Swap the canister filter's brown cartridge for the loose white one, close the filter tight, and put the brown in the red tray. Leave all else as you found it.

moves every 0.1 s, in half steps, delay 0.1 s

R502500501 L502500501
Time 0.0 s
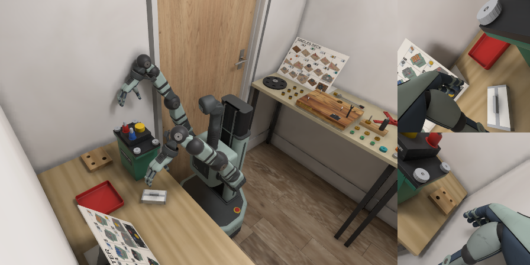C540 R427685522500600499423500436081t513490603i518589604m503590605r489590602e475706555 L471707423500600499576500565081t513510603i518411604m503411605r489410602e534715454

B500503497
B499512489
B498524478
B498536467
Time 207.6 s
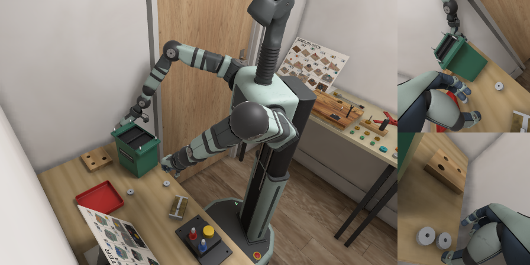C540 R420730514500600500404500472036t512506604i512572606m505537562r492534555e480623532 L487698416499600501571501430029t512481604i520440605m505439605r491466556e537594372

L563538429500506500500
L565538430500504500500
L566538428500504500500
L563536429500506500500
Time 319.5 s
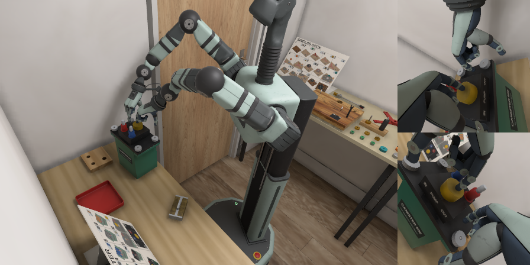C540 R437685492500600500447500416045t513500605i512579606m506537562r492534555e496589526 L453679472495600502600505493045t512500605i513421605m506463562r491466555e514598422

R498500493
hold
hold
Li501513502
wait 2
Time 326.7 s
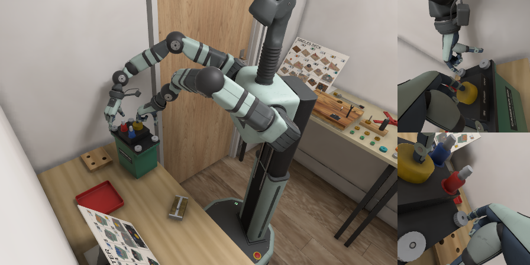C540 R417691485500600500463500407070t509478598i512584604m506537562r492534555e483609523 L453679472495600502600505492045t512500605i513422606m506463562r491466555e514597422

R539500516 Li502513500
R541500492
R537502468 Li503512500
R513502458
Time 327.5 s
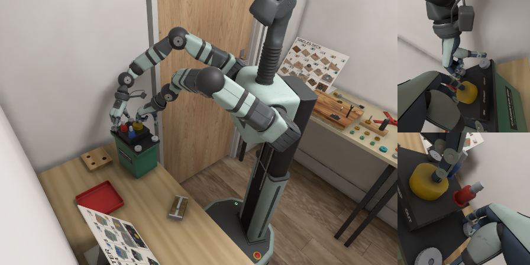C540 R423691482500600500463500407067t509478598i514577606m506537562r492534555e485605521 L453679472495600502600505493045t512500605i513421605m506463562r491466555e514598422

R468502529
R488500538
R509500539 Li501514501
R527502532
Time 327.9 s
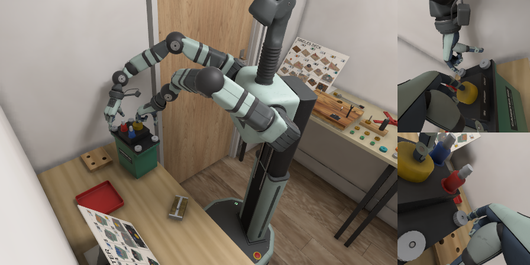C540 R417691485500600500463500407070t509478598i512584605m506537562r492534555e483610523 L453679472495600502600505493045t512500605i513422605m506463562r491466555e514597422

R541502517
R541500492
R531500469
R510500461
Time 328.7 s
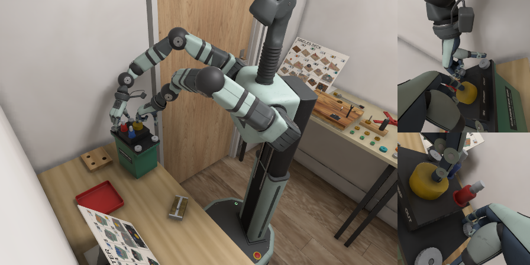C540 R422691481500600500463500407066t509478598i514576606m506537562r492534555e484606520 L453679472495600502600505493045t512500605i512421605m506463562r491466555e514598422

hold
R498500500 Li502514502
R500500500
hold
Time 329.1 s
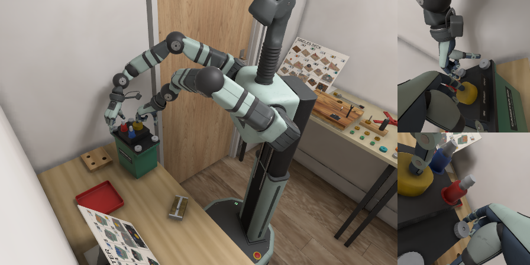C540 R418691480500600500463500407068t509477598i512579606m506537562r492534555e483609519 L453679472495600502600505493045t512500605i512421605m506463562r491466555e514597422

R499502504
R496502509 Li503515501
R495502511
R497500512
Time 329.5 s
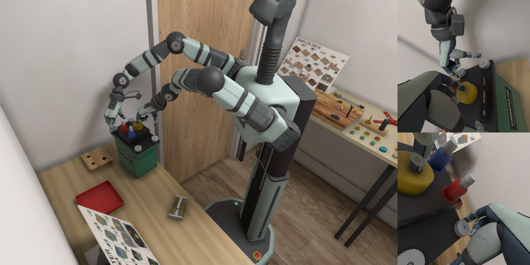C540 R418691481500600500462500407068t509477598i512579606m506537562r492534555e483609520 L453679472495600502600505493045t512500605i513421606m506463562r491466555e514597422

R497500512
R497500512 Li502514500
R497502512
R497502512
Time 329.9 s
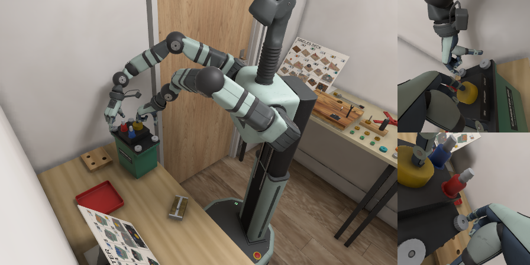C540 R417691483500600500462500407069t509477598i512581605m506537562r492534555e483609521 L453679472495600502600505493045t512500605i513422606m506463562r491466555e514597422

R499502512
R499500514
R500500515
R502502515 Li501514501
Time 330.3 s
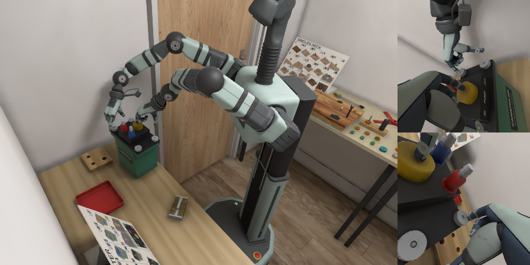C540 R417691485500600500462500407070t509477598i512583605m506537562r492534555e483610523 L453679472495600502600505493045t512500605i513422605m506463562r491466555e514597422

R503502513 Li501513501
R503500513
R505500512
R511500507
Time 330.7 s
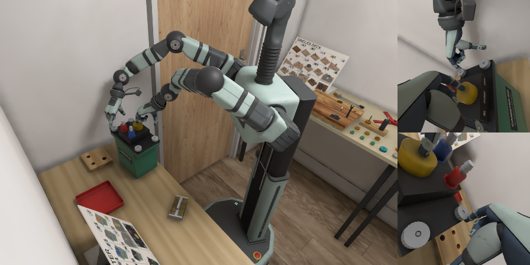C540 R417691488500600500462500407070t509477598i511583605m506537562r492534555e483609524 L453679472495600502600505493045t512500605i513422605m506463562r491466555e514597422

R512500501500500500500
R512500501
R512500501
R513500497
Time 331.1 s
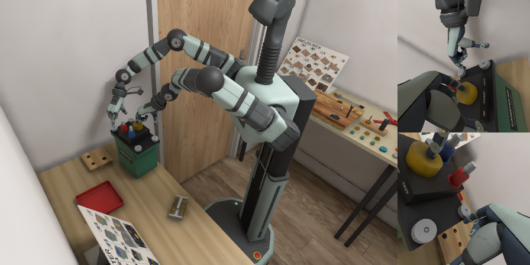C540 R419691490500600500462500408068t509477598i511579605m506537562r492534555e484607525 L453679472495600502600505493045t512500605i512422605m506463562r491466555e514597422

R512500493
R511502490 Li502513502
R511502488
R512500486
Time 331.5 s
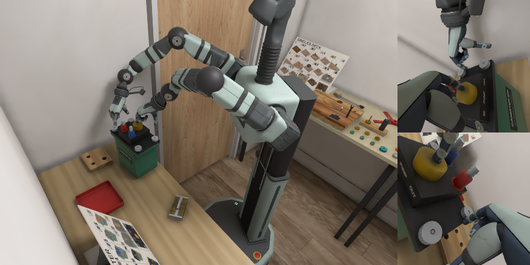C540 R421691489500600500461500408066t509477598i511576606m506537562r492534555e485606525 L453679472495600501600505493045t512500605i512422605m506463562r491466555e514597422

R512500486
R508502485 Li503514501
R504502484
R504502483
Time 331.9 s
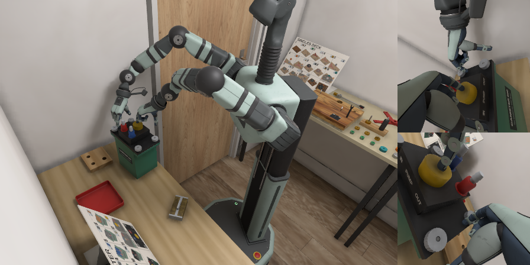C540 R423691488500600500462500408065t509477598i512574606m506537562r492534555e485604524 L454679472495600501600505493045t512500605i512421606m506463562r491466555e514597422

R502502482
R502502482
R502502482
R498502483
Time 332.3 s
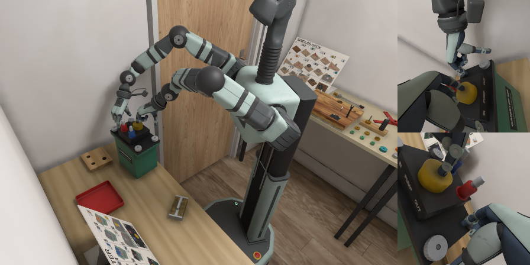C540 R424691486500600500462500408064t509477598i512571606m506537562r492534555e486603522 L453679472495600501600505493045t512500605i512421606m506463562r491466555e514598422

R491502485 Li503514500
R489502487
R490502489
R490502491
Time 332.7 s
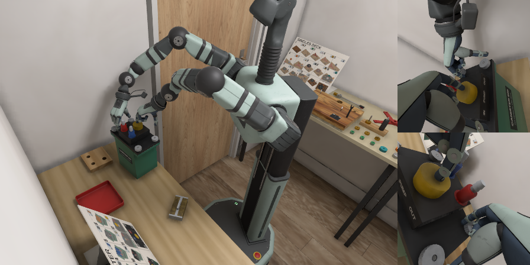C540 R424691483500600500463500407065t509477598i514573606m506537562r492534555e485604521 L453679472495600502600505493045t512500605i513421605m506463562r491466555e514598422

R487502495
R484502498 Li502515501
R483502502
R484500504
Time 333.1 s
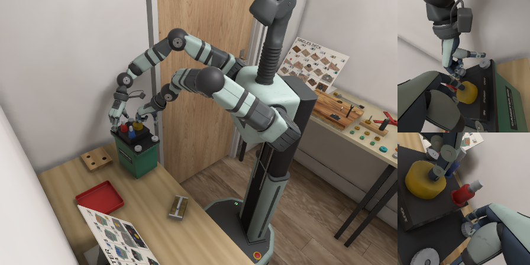C540 R422691481500600500463500407068t509477597i514578606m506537562r492534555e484606520 L453679472495600502600505493045t512500605i514421605m506463562r491466555e514598422

R484500504 Li501515502
R486500507
R489500512
R490502514
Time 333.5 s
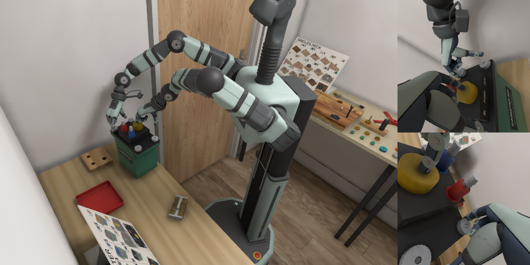C540 R419691482500600500463500407069t509477597i514581605m506537562r492534555e483608521 L453679472495600502600505493045t512500605i513421605m506463562r491466555e514598422

R490502514 Li501515501
R490500514
R490500514
R494500515
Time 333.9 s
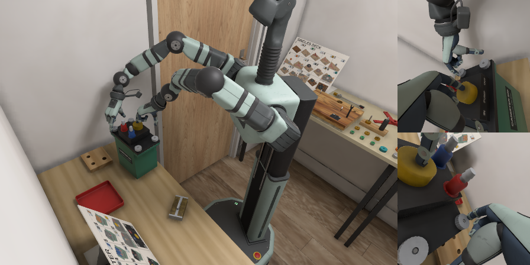C540 R418691484500600500463500407071t509477597i513584605m506537562r492534555e483609522 L453679472495600502600505492045t512500605i513421606m506463562r491466555e514597422

R498502516
R500502516
R502502515
R502502515
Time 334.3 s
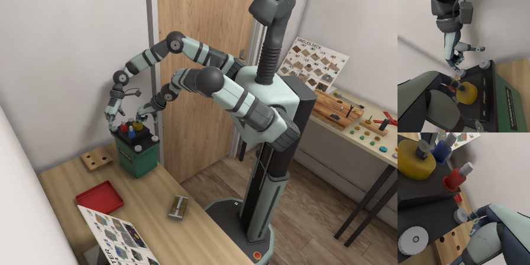C540 R417691486500600500462500407071t509477597i511584604m506537562r492534555e483609523 L453679472495600502600505492045t512500605i512422606m506463562r491466555e514597422

R505500512
R509500506
R512500503
R512500501 Li502513500
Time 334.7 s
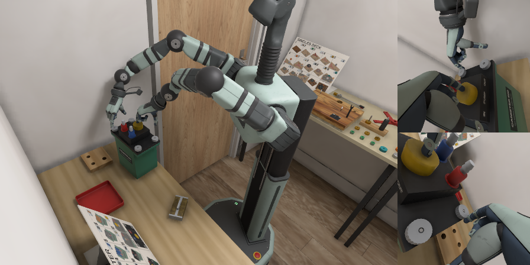C540 R418691489500600500462500408069t509477597i511580605m506537562r492534555e483608525 L453679472495600502600505493044t512500605i512423606m506463562r491466555e514597422

R512502501
R513502499
R512500493 Li502511501
R513500489
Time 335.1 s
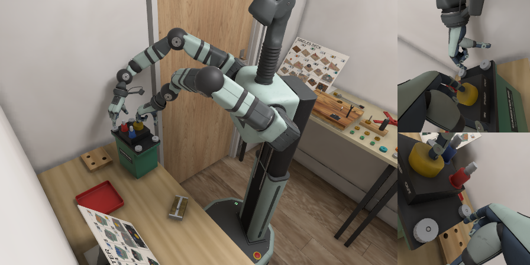C540 R420691490500600500461500408068t509477597i511579605m506537562r492534555e484606525 L453679472495600502600505493044t512500605i512424605m506463562r491466555e514597422

R514500487
R514500487 Li503510501
R512502486
R510502484 Li503509502
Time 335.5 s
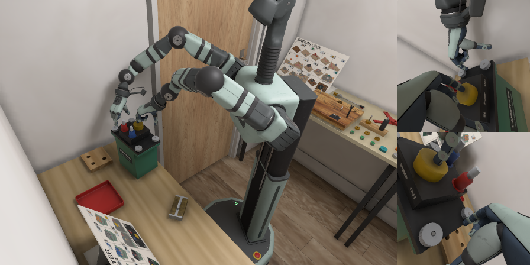C540 R422691489500600500461500408066t509477597i510574606m506537562r492534555e485604524 L453679472495600501600505493044t512500605i512423605m506463562r491466555e514597422

R509502480
R508502477
R503502480 Li503509501
R499502481 Li503510501
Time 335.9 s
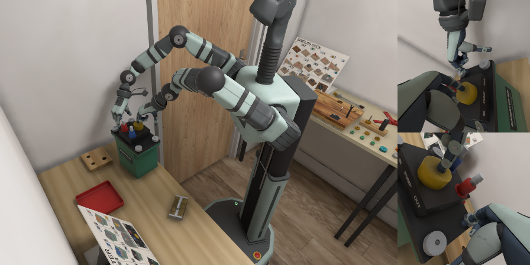C540 R424691487500600500462500408064t509477597i512571606m506537562r492534555e485604523 L454679472495600501600505493045t512500605i512421606m506463562r491466555e514597422

R499502481
R497502481
R492502482
R490504481
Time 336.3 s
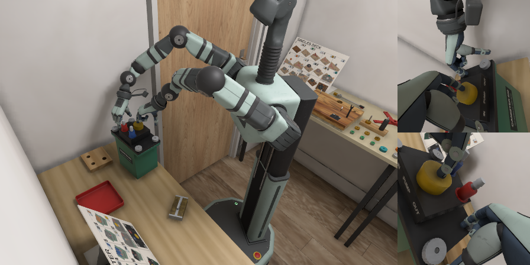C540 R425691485500600500462500408062t509477597i512566606m506537562r492534555e486604521 L454679472495600501600505493045t512500605i512422606m506463562r491466555e514598422

R499502498 L497502497500500500500
hold
hold
Li500498500
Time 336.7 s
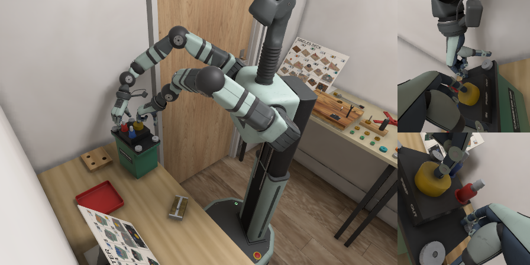C540 R424691484501600499463500407064t510477598i515571607m506537562r492534555e486603522 L452679472493600501600507493041t512500605i515429607m506463562r491466555e515597422

L506504500i499497499
Li499496499
R499500498 Li499496499
R499486498 Li499495500
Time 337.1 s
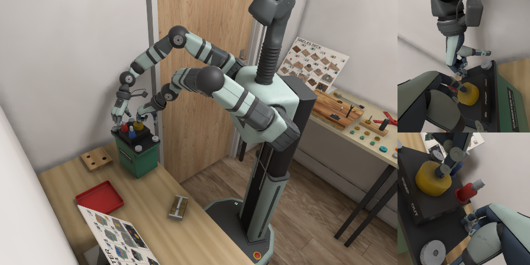C540 R425691484501600500463500407065t509477597i515572606m506537562r492534555e486603522 L453679472494600501600506493042t512500605i514426606m506463562r491466555e515597422

R495472495 Li499495500
R489472477 Li499495500
R482480458
R485492461 Li500497499
